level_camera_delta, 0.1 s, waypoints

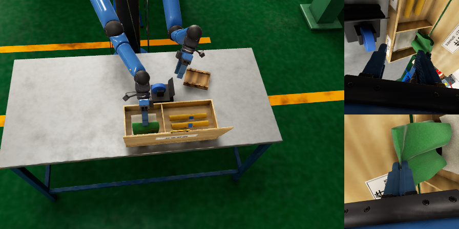R -34 1299 655, 11 59 -80, -7 81 59, 4. L 128 1233 918, -28 78 -56, 14 -55 -82, 53. Base. Camera 2312, 7 88 48, 100 -8 0

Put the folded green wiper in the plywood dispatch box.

R498513515500500500496 L500500500 B500499500
